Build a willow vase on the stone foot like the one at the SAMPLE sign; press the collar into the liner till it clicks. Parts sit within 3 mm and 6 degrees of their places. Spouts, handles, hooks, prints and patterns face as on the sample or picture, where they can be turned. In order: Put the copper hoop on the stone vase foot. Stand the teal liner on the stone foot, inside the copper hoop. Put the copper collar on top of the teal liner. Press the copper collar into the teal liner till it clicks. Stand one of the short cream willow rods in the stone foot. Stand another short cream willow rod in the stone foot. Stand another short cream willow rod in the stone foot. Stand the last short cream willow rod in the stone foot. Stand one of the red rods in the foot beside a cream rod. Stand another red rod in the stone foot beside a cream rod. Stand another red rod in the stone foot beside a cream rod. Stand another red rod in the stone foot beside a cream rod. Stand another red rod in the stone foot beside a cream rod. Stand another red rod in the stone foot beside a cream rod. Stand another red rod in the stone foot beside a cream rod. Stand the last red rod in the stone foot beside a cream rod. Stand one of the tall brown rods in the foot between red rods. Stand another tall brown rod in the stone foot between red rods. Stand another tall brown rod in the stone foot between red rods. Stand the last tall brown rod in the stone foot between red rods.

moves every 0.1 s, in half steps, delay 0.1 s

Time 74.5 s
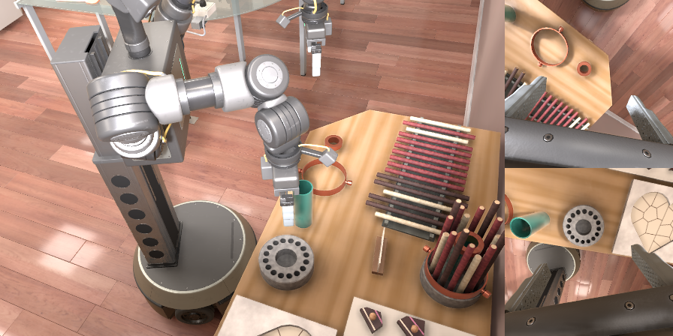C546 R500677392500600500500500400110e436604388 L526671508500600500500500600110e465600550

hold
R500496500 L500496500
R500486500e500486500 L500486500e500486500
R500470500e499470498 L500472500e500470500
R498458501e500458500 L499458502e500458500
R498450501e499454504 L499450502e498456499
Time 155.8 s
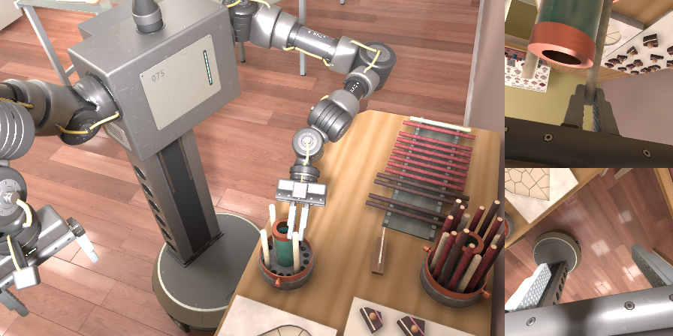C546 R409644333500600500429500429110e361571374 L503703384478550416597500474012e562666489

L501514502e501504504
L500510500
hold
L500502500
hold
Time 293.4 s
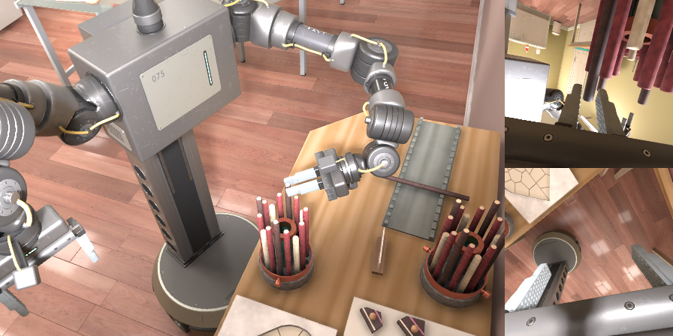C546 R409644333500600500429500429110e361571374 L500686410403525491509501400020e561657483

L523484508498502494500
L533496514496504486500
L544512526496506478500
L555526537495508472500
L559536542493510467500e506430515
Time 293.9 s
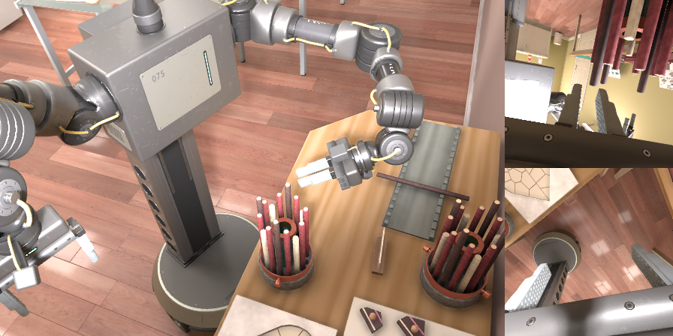C546 R409644333500600500429500429110e361571374 L508684413406534493507498400020e563647484

L560542546493510465500
L556546547495510464500
L553548546495510464500
L551548546494512462500
L550548547495510464500
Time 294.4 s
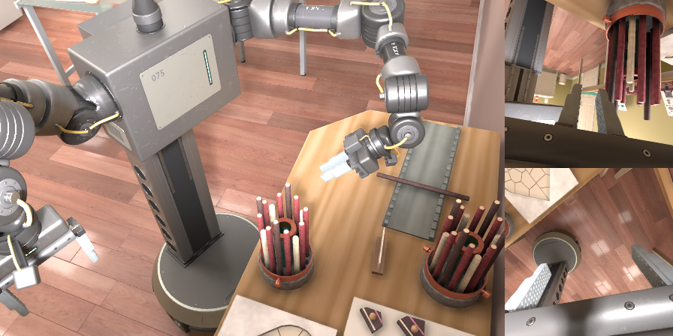C546 R409644333500600500429500429110e361571374 L524695425421561498496491400020e565632489

L550548547493510465500
L550548549493510465500
L550550549494510462500
L550550547494510462500
L551550545493510465500
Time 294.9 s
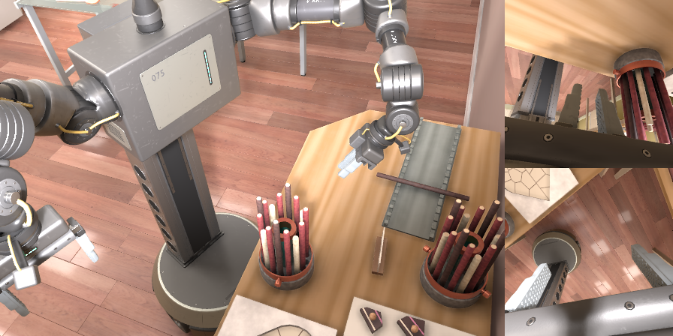C546 R409644333500600500429500429110e361571374 L537708438445583500483489402020e568628498

L551550546493510465500e507492535
L553548544495510464500
L553546544495510464500
L553546544493510465500
L555544543493510465500
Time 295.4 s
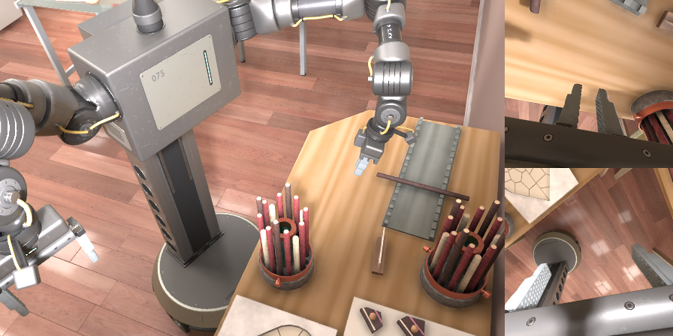C546 R409644333500600500429500429110e361571374 L551722450475597498471491405020e570627507

L555544543495510464500
L555542543495510464500e508524539
L552536540493510467500e508532546
L549534537494508469500
L539530531495506472500
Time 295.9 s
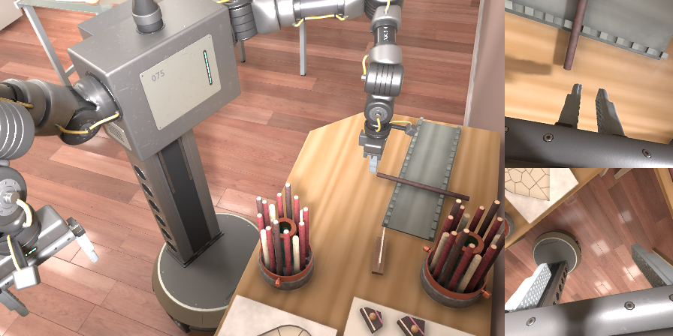C546 R409644333500600500429500429110e361571374 L566733461506600493459496409020e572633518

L529526523496506478500
L518524514496504486500
L508522506
L502516501
hold
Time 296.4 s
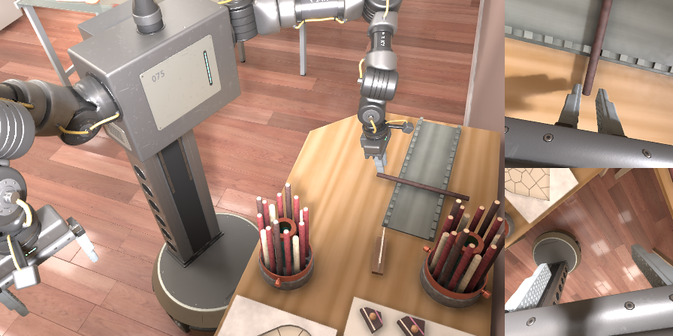C546 R409644333500600500429500429110e361571374 L573740467522597489455500411020e572638523

L500502500
hold
hold
L500514500
Re500498500 L500528500e501532502
L500534500e501534502
